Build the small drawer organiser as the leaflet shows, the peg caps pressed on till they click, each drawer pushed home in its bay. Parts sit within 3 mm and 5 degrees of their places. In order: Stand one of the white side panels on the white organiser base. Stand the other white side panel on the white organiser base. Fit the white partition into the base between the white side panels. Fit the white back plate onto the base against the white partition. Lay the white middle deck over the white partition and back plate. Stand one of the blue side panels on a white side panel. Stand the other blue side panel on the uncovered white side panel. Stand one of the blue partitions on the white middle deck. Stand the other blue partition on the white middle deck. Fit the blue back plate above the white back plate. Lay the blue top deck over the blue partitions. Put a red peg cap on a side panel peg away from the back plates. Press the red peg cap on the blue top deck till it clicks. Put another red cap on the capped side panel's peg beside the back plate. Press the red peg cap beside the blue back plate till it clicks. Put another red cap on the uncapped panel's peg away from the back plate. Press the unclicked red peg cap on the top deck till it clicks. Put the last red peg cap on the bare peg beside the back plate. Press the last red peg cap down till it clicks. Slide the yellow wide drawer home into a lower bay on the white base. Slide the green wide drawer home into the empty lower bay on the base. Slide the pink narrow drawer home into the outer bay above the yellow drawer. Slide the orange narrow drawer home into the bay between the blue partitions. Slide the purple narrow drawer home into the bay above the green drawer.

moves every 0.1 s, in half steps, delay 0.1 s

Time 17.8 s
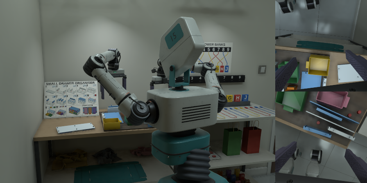C511 R540596643500600500589500546128e614539632 L463582608500600500411500454128e448527535

hold
R500496500 L500496500
R500484500e500484500 L500484500e500484500
R500468500e500466500 L500468500e500466500
R500454498e500456500 L500454500e500456500
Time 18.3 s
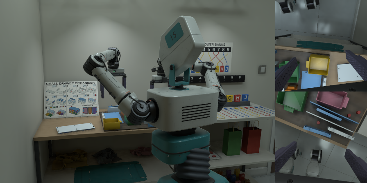C511 R540592643500600500589500546128e614536632 L463578608500600500411500454128e448523535

R500446498e498454498 L500446500e502454500
R500450500e498456498 L500450500e502456500
R500460502e500460500 L500458500e500460500
R500462502e500460500 L500462500e500460500
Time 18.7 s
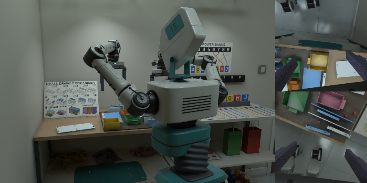C511 R540582642500600500589500546128e614528631 L463568608500600500411500454128e448516535

R500462500e500460500 L500462500e500460500
R500460500e500460500 L500460500e500460500
R500464500e500462500 L500464500e498460500
R500474500e502464502 L500474500e496462499
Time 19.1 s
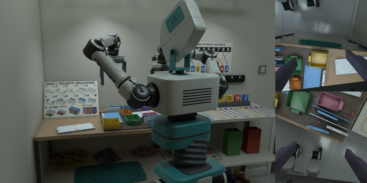C511 R540573643500600500589500546128e613517631 L463558608500600500411500454128e448505535

hold
R500498500
hold
hold
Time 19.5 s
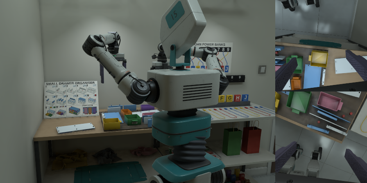C511 R540571643500600500589500546128e614515632 L463557608500600500411500454128e448503535

hold
R516500503
R533502509
R558506517
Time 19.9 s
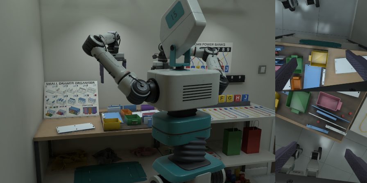C511 R543572643500600500589500546128e617516632 L463557608500600500411500454128e448503535

R579508521
R593508526
R594508527e581522485
R593510526e576522480
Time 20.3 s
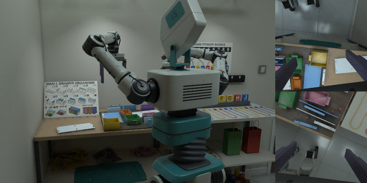C511 R562573649499600500589501546128e634521630 L463557608500600500411500454128e448502535

R585508523e568524480
R566506516
R543504511
R519502506
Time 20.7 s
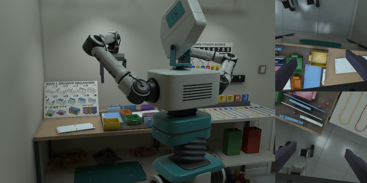C511 R576575652499600500589501546128e644525627 L463557608500600500411500454128e448502535

hold
R500500500
R500500500
hold
L500506500
L500522500498502500500e488518508
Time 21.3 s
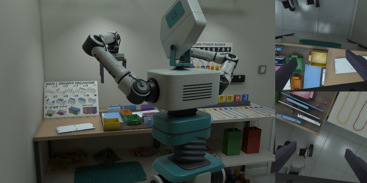C511 R578575653500600500589500546128e646526626 L463557608500600500411500454128e448502535

L500546502496502499500e476536515
L500564502496502501500e469550518
L502576500e463564519
L502580500498502500500e460574514
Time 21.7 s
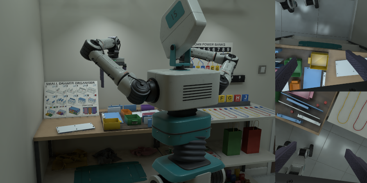C511 R578575653500600500589500546128e646526626 L463568608499600497411498455128e441513539

L500576500500500498500e463574510
L498568500502498498500e469570503
L498556500504498501500e474562498
L500540500504498501500e482546498
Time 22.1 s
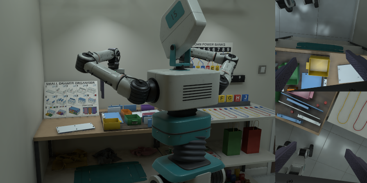C511 R578575653500600500589500546128e646526626 L463584608500600498411499454128e434528540

L500522500e490526498
L498510500e495512497
hold
hold
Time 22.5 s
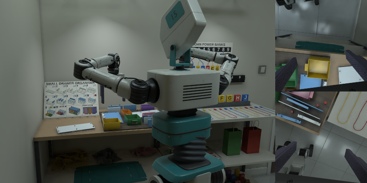C511 R578575653500600500589500546128e646526626 L463589608500600500411500454128e433532540

hold
B502500497
B507500488
B514500474
R502502502 L501500504500500500500 B522499460
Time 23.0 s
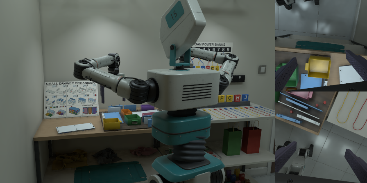C511 R580575654500600500590500544128e648526625 L464588611500600500410500456128e432532547

L503500505 B529498448
B535498439
R502500502 B538498432
R502500500 B540498428
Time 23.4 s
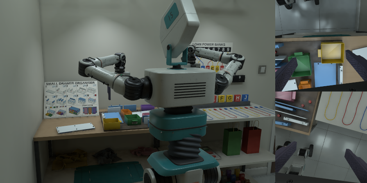C511 R594575660500600500595500531128e656526623 L473588635500600500405500469128e432532573

B541497427
L502500500 B540497430
B536498435
B531498443
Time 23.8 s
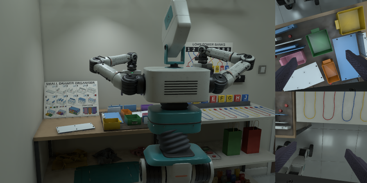C511 R619575667500600500600500507128e671526614 L496589671500600500400500493128e442532626

R498498498 B526499453
B519499465
R498500500 L498500498 B511500479
L497498497 B504500490
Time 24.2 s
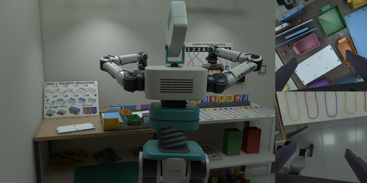C511 R632575667500600500600500494128e677526609 L511589688500600499400500506128e450532646

R496498499 L495498497 B500500486
R498498500 L498500500 B499500470
L504500501 B500500454
R504502499 B500500446
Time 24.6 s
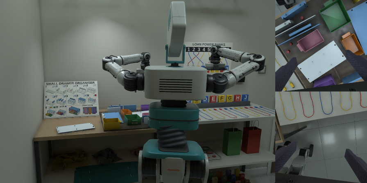C511 R638575662500600500599500487128e680526598 L519589690500600500401500513128e457532654

B500500448
B500500459
B501500478
hold
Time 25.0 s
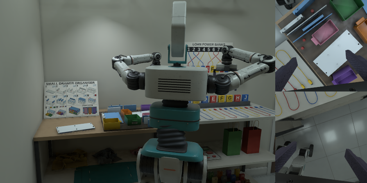C511 R651575648500600500596500474128e683526582 L537588693500600500404500527128e469532665

R497500503
L498500500
hold
hold
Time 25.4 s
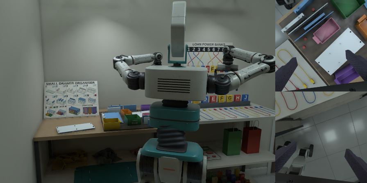C511 R651575649500600500596500474128e683526583 L537588694500600500404500527128e468532665

hold
hold
L490498498500490500460
L479496493500478500460
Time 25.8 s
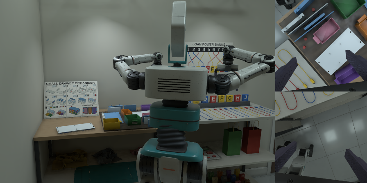C511 R651575649500600500596500474128e683526583 L536588694500600500403500524128e467532664

L464502488500460500460
L448512485500446500500
L440518483500438500460
L438520482500434500460
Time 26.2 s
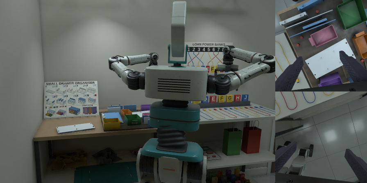C511 R651575649500600500596500474128e683526583 L526590691500600500401500486088e458533660

L439520480498434500460
L439520480498434500460e448510464
L438518482498434500460e449508460
L440518483500434500465
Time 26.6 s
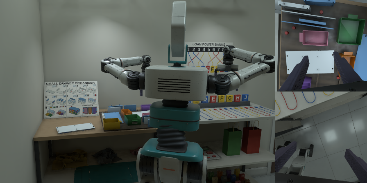C511 R651575649500600500596500474128e683526583 L512595687501600500420501440046e446536652

L439520480500434502500
L438520482500434502500
L438518482500434500500
L439518480498434500500
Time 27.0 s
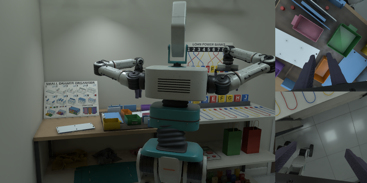C511 R651575649500600500596500474128e683526583 L500598683500600500453500412029e438540645

L438518482498434500500
L438520482500434500500
L439520480500434502500
L439518480500434502500
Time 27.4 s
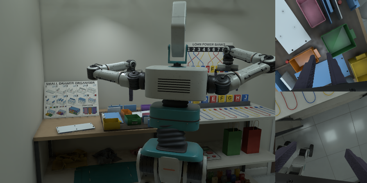C511 R651575649500600500596500474128e683526583 L487603679501600500502500400029e429545634

L440518483500434500500
L440518483500434500500
L438520482500434500500
L438520482500434502500
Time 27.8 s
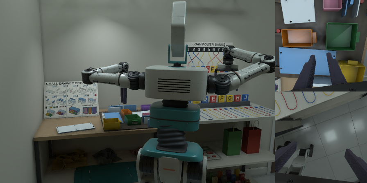C511 R651575649500600500596500474128e683526583 L472607675501600500555500417029e422552619

L438518482500434502500
L438518482500434500500e491524449
L439520480500434500500e494528452
L439520480500434500500
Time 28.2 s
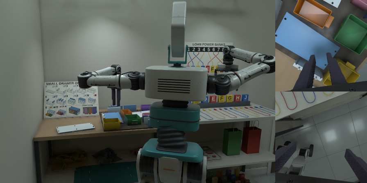C511 R651575649500600500596500474128e683526583 L458611671500600500589500454029e420557607

L438518482500434500500
L438520482498436502500
L440520483500436502500
L446522484500440500500e502520464
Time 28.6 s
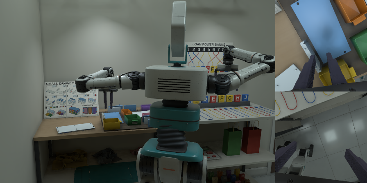C511 R651575649500600500596500474128e683526583 L445616667500600500600500502029e419560597

L461524490500458500500e502516474
L479524493500478502500
L491516496500490502500
hold
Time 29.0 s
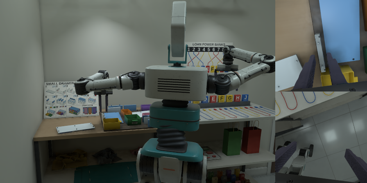C511 R651575649500600500596500474128e683526583 L439620665500600500597500524029e419562594

hold
hold
L500516500
L500534500
L498544500
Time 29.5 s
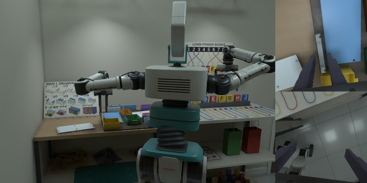C511 R651575649500600500596500474128e683526583 L439623665500600500597500524029e419562593

L498544500
L500542498
L502534500e500506498
L500518500
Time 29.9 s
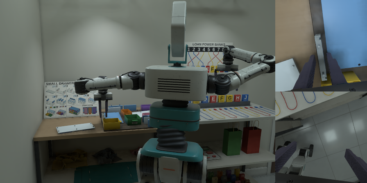C511 R651575649500600500596500474128e683526583 L439632665500600500597500524029e419562593

L500506500
hold
L500500500500500500470
hold
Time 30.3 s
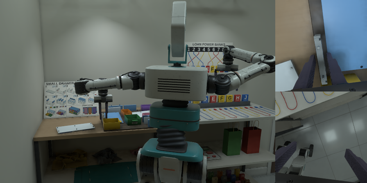C511 R651575649500600500596500474128e683526583 L439634665500600500597500524029e419562593

hold
hold
hold
hold
L500496500
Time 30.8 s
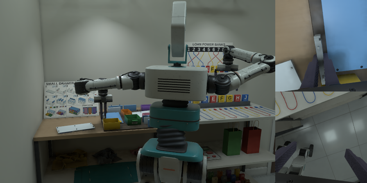C511 R651575649500600500596500474128e683526583 L439634665500600500597500524013e419562593

L500482500
L497468497
L477464485500498500500
L453470469500496500500
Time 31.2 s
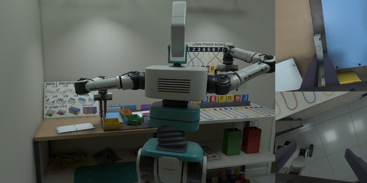C511 R651575649500600500596500474128e683526583 L438629665500600500597500524013e419562592

L430484454498494500500e508516444
L416494445498494500500e512520443
L408500441500494500500
L408500441500492502500
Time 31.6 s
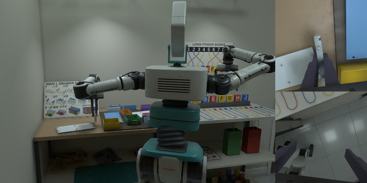C511 R651575649500600500596500474128e683526583 L419626653501600500596499529013e422566578

L408500441500492502500e514506456
L408500441500494502500e512504464
L408500441500494502500e511502470
L408500441500492502500e507496479
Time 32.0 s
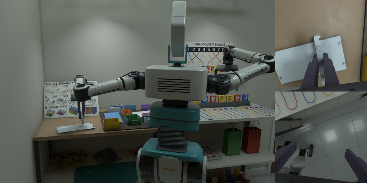C511 R651575649500600500596500474128e683526583 L399626640501600500594499534013e424567569

L410500442500492502500e503494488
L410500442498492502500e502492492
L410500443500494502500e498490500
L415504447500494502500e497492505
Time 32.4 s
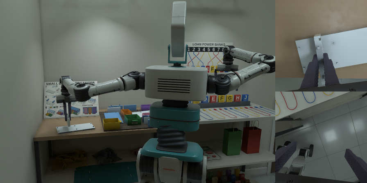C511 R651575649500600500596500474128e683526583 L379626627501600500592499539013e425565568

L439512462
L464520478500498502500
L484514490500498502500
hold
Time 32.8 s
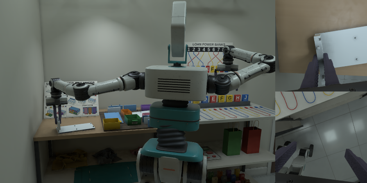C511 R651575649500600500596500474128e683526583 L370629621500600500591500541013e424565569

hold
hold
L500508502
L500514502
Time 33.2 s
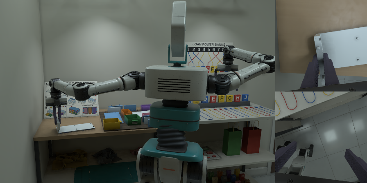C511 R651575649500600500596500474128e683526583 L370629621500600500591500542013e424565569

L502516502
L502516500
L500514500
L500512500
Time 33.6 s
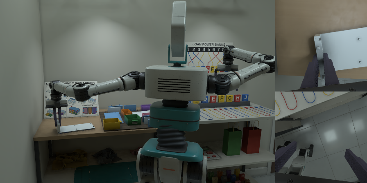C511 R651575649500600500596500474128e683526583 L370633621500600500591500542013e424566569

hold
hold
hold
L500508500500500500513
hold
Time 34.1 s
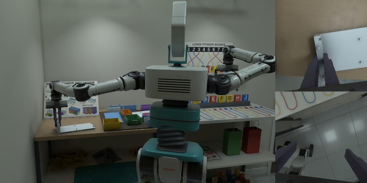C511 R651575649500600500596500474128e683526583 L370633621500600500591500542013e424566569

hold
hold
hold
hold
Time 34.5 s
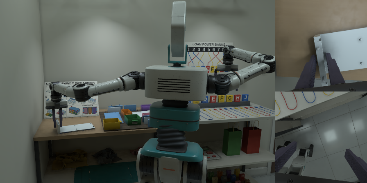C511 R651575649500600500596500474128e683526583 L370634621500600500591500542026e424566569

L500490500
L500474500
L500456500e498492502
L500444500
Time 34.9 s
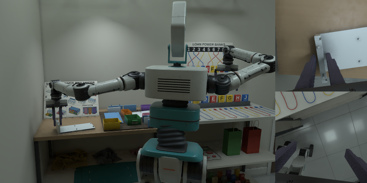C511 R651575649500600500596500474128e683526583 L370628621500600500591500542026e424565569

L511446505500504500493
L534456514500510500500
L560470523500516500500
L585488533498524500500e507482477
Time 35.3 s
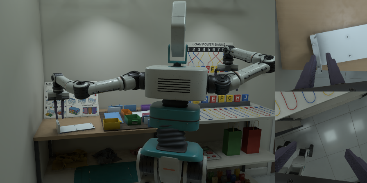C511 R651575649500600500596500474128e683526583 L375619623499600500593501537025e424563568

L600498538498528498500e506486481
L604500539500528498500e508502483
L604500539500530498500
L604500539500530498500e498486502
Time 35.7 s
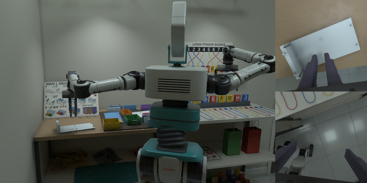C511 R651575649500600500596500474128e683526583 L399618632499600500599501514019e426561563

L604500539501530496500e494474509
L606500540501530496500e492486517
L606500540500530498500e489494522
L605500535500530498500e486496534
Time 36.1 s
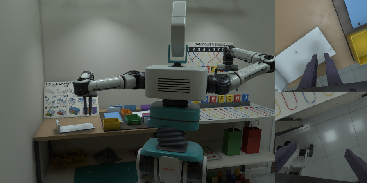C511 R651575649500600500596500474128e683525583 L419618640499600500600501494019e425557564

L605500533500530498500e485500542
L605500533500528498500e483498551
L606500531500528498500e482498562
L607498527500530498500e483496568
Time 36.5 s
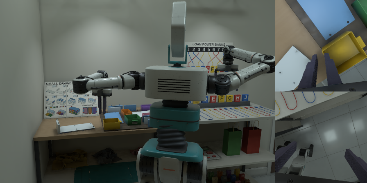C511 R651575649500600500596500474128e683526583 L442618647499600500596501472019e422557573

L607498525500530498500e485492579
L605500525500530498500e489492590
L607500523500530498500e496492603
L608498520500530498500
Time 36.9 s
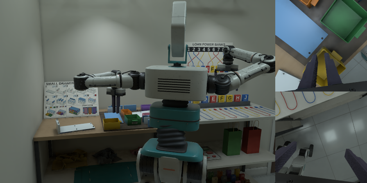C511 R651575649500600500596500474128e683526583 L469618653499600500586501449019e419555597

L609498518500530498500
L609500516498528498500
L609500516500528498500
L608500511500530498500
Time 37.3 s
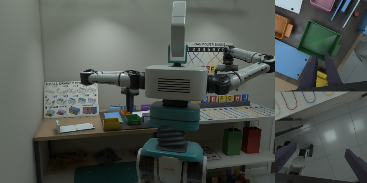C511 R651575649500600500596500474128e683526583 L493618656499600500572500431019e424551625

L609498507500530498500
L611498508500530498500
L611498508500530498500e591486606
L609500505500530500500e600482596
